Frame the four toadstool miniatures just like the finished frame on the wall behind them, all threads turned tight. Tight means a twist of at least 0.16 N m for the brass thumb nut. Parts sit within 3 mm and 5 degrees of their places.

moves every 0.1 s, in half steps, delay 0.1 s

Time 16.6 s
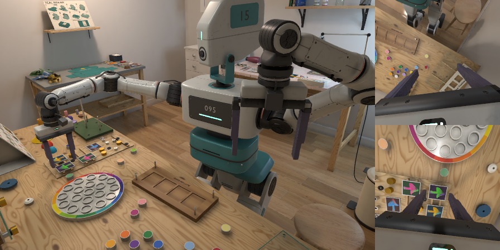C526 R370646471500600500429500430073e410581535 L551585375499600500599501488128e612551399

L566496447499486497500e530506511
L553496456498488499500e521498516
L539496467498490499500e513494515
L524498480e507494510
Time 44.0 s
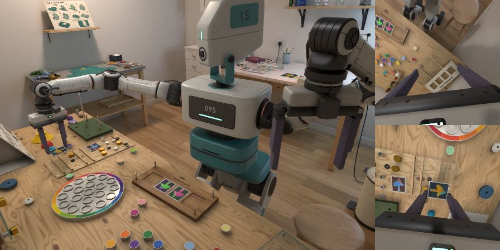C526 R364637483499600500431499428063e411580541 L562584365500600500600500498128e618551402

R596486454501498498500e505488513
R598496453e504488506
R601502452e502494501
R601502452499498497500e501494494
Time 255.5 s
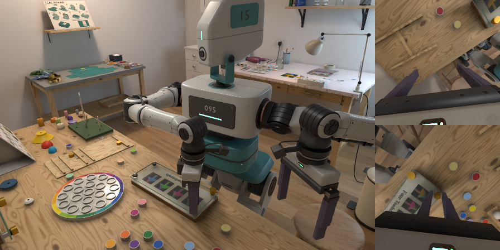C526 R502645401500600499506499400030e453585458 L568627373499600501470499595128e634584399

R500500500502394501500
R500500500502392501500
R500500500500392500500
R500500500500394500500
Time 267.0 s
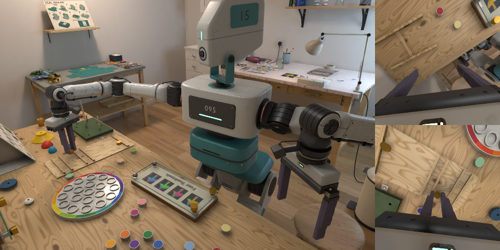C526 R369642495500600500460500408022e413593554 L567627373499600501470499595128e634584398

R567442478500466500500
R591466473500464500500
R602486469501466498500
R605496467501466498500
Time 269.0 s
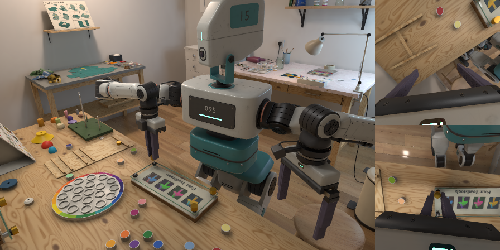C526 R463639465500600500567500426022e410585516 L568627373499600501470499595128e634584398

hold
hold
R499502502
R499506502
R500508500
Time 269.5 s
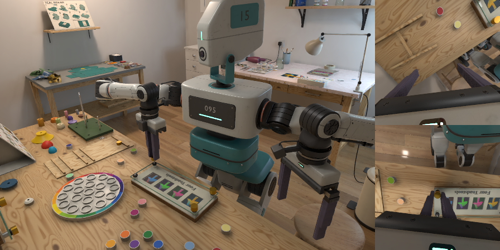C526 R463640466500600500567500426022e409585517 L568627373499600501470499595128e634584398

R500508500
R500508500
R500508500
R500508500
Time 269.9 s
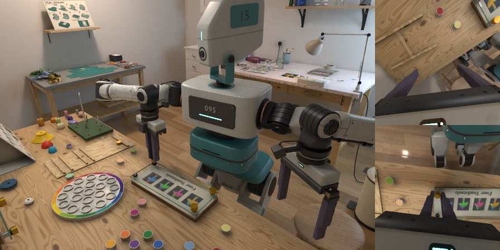C526 R463642466500600500567500426022e409586517 L568627373499600501470499595128e634584398

R500510500
R500508500
R500500500
hold
hold
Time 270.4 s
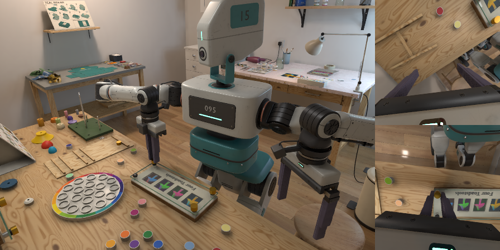C526 R463642466500600500567500426022e409587517 L568627373499600501470499595128e634584398

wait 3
R500500500502542501500
R500500500502586501500
R500500500502600501500
R500500500502602501500e502484501
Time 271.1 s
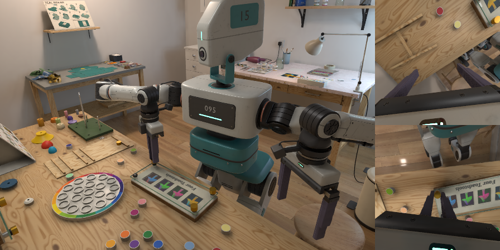C526 R463642465500600500522500402022e409585517 L568627373499600501470499595128e634584398

R500500500500602500500
R498502499500602500500
R498502499501602503500
R498502499501602503500e501482503
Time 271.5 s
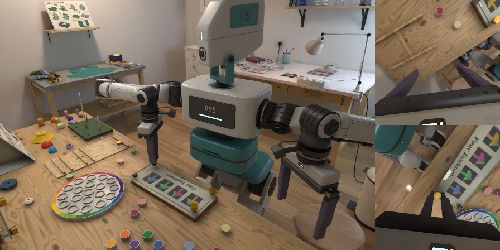C526 R463643465500600500455500411022e410583517 L568627373499600501470499595128e634584398

R498502499500602500500
R498502499499602502500
R498502499499602502500
R498502499499602502500e501484507
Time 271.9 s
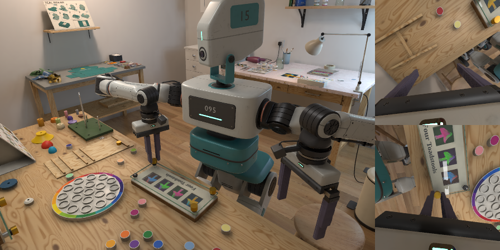C526 R463643465500600501402500478022e410580518 L568627373499600501470499595128e634584398

R497502501499602502500
R497502501499602502500
R497502501499602502500
R497502501499602502500
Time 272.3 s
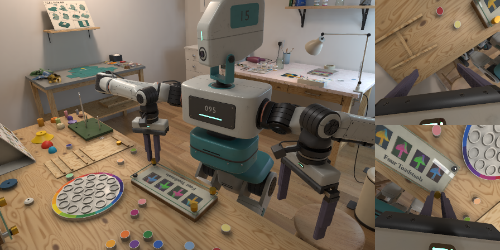C526 R463643465500600501411500545022e411577519 L568627373499600501470499595128e634584398

R497502501501602503500e505478502
R497502501501600503500
R499502502501600503500
R499502502501602503500
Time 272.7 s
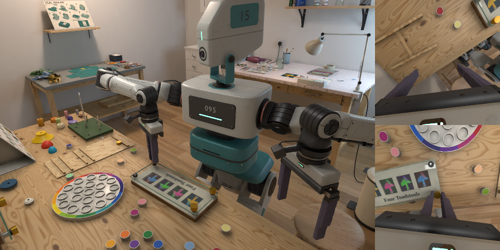C526 R463643465500600500468500595022e412573520 L568627373499600501470499595128e634584398

R499502502501602503500
R499502502500596500510
R499502502500560500508
hold
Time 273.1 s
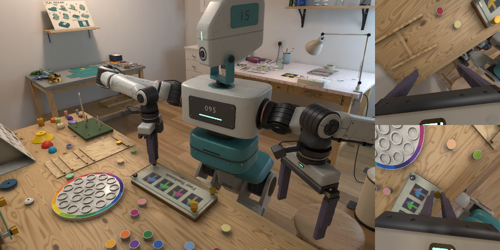C526 R463643466500600500541500591022e412571521 L568627373499600501470499595128e634584398

hold
hold
hold
R501500498500492500500e502492501
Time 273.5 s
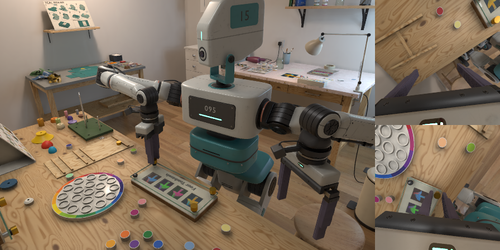C526 R463643466500600500541500591030e412571521 L568627373499600501470499595128e634584398

R501500498500454500500
R501500498500414500500
R500500500500396500500
R500500500500394500500
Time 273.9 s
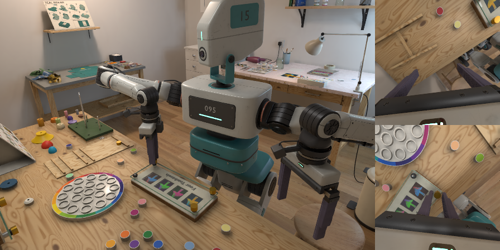C526 R463643465499600500488500599030e412573520 L568627373499600501470499595128e634584398

R500502500501394498500e497512497
R500502500500394500500
R500502500500392500500
R500500500500392500500
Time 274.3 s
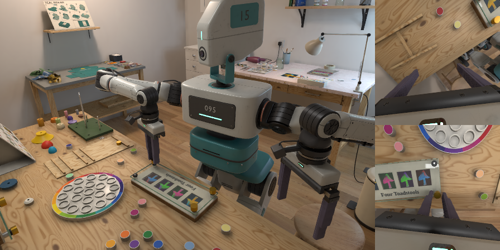C526 R463643466499600500426500567030e411576519 L568627373499600501470499595128e634584398

R500500500500394500500
R500502500500394500500e499510497
R500502500501392498500
R500500500501392498500
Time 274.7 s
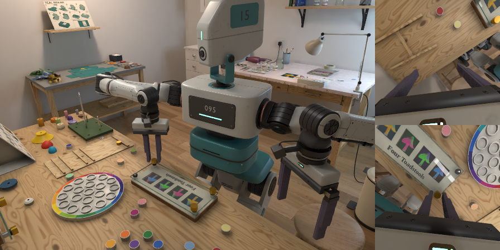C526 R463643466500600500400500491030e410580519 L568627373499600501470499595128e634584398

R500500500500394500500
R500502500500394500500e500508496
R500502500500392500500
R500500500500392500500
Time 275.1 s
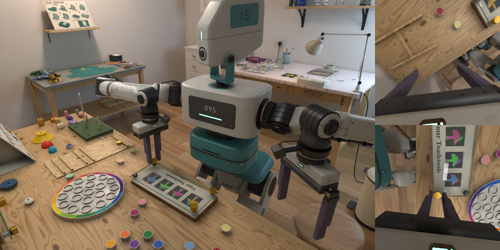C526 R463644465500600500448500415030e410582518 L568627373499600501470499595128e634584398

R500500500502394501500
R500502500502394501500e497510497
R500502500500394500500
R500502500501392498500
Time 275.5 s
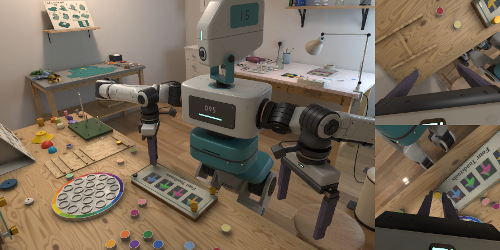C526 R463644466499600500526500404030e409585517 L568627373499600501470499595128e634584398

R500500500501392498500
R500500500500394500500e498510499
R500502500500394500500
R500502500502392501500
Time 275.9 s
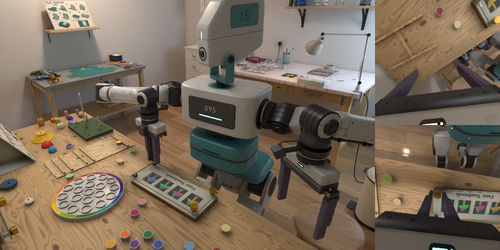C526 R463644466500600500583500445030e409589516 L568627373499600501470499595128e634584398

R500500500500392500500e499510497
R500500500500394500500
R500502500500394500500
R500502500500400500500e502508495
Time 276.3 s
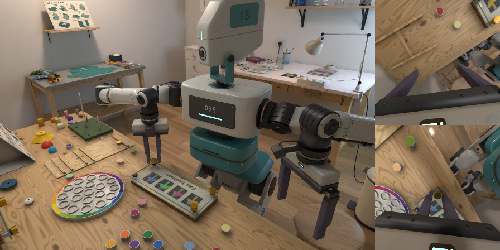C526 R463644466500600500597500524030e409592515 L568627373499600501470499595128e634584398

R500500500500438500500
hold
R500500500500498500500
R500500500500500500482
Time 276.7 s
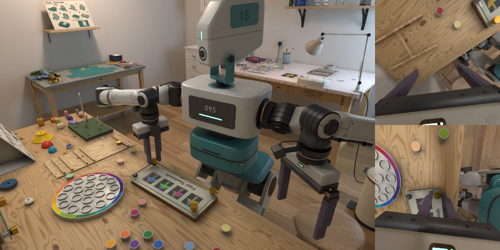C526 R463644466500600500581500558030e409592515 L568627373499600501470499595128e634584398

hold
hold
hold
hold
hold
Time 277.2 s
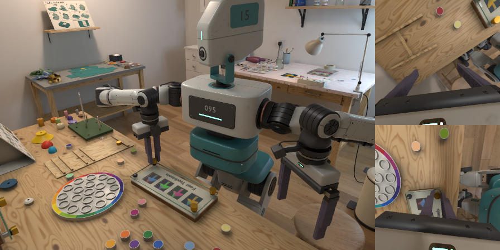C526 R463644466500600500581500558021e409592515 L568627373499600501470499595128e634584398

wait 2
R500500500500546500500
R500500500500592500500
R500500500500606500500e500488504
R498500499500606500500
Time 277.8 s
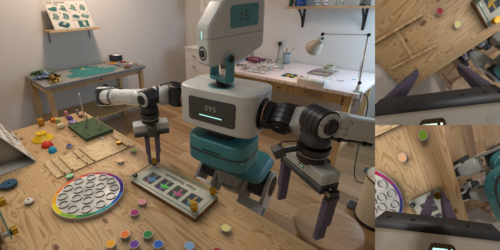C526 R463644466500600500600500497021e409590516 L568627373499600501470499595128e634584398

R498500499499606502500
R498500499499608502500e501484503
R498500499500608500500
R498500499500606500500
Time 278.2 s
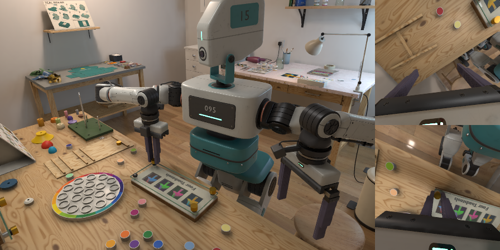C526 R463644465500600500566500425021e409588517 L568627373499600501470499595128e634584398

R500500500499606502500e501484503
R500500500499608502500
R500500500500608500500
R500500500500606500500
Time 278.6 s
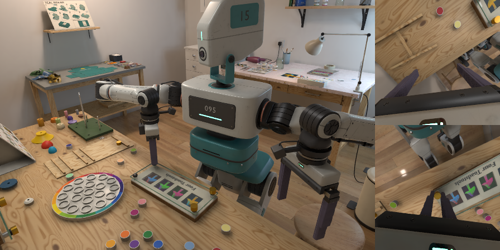C526 R463644465500600500500500400021e409585517 L568627373499600501470499595128e634584398

R499500502500606500500e502484505
R499500502500606500500
R499500502499606502500
R499500502500608500500
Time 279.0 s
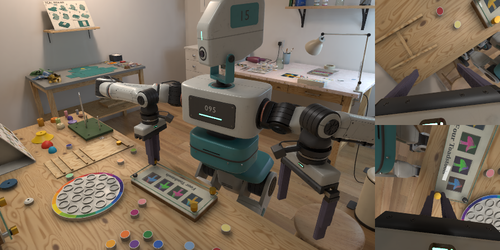C526 R463644465500600500420500439021e410582518 L568627373499600501470499595128e634584398

R499500502500608500500e505482504
R499500502499606502500
R499500502500606500500
R499502502500606500500
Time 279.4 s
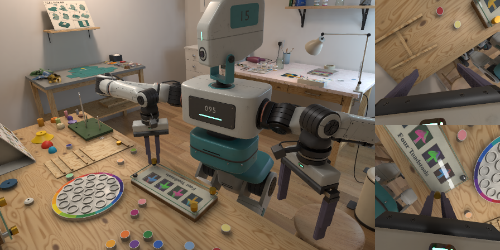C526 R463644465500600500400500507021e410580519 L568627373499600501470499595128e634584398

R499502502502608501500
R499502502502608501500e504482500
R499502502499606502500
R499502502499606502500
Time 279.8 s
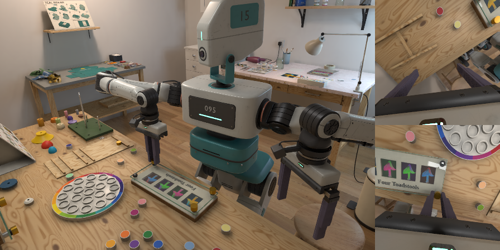C526 R463644465500600500445500584021e411576520 L568627373499600501470499595128e634584398

R500502500502606501500
R500502500500606500500e504484502
R500502500500608500500
R500502500500600500510
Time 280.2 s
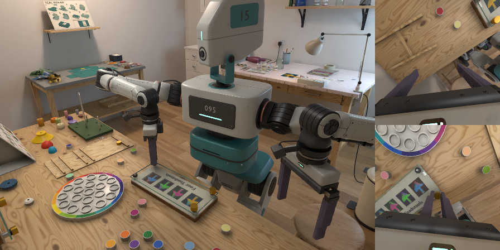C526 R463644465500600500514500599021e412573520 L568627373499600501470499595128e634584398

R500502500500560500509
R500502500500520500500
hold
R500500500
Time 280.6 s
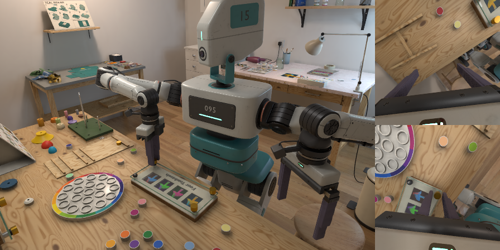C526 R463645466500600500540500591030e412573520 L568627373499600501470499595128e634584398

hold
R500500500500492500500
R500500500500454500500
R500500500500414500500e498506499
R500500500500396500500
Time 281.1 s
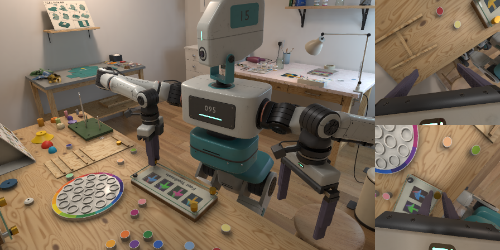C526 R463645466500600500507500600030e412574520 L568627373499600501470499595128e634584398

R500500500500394500500
R500500500500394500500
R500500500500392500500e499510497
R500500500500392500500
